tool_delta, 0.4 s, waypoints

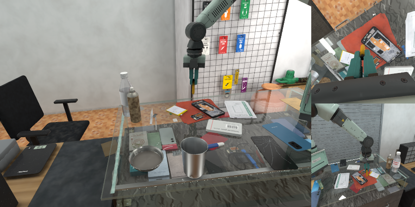R 158 315 852, -1 100 1, 97 1 -25, 10. Camera 441, -3 44 90, 100 7 0

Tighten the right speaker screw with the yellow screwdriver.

R500501502500500484496
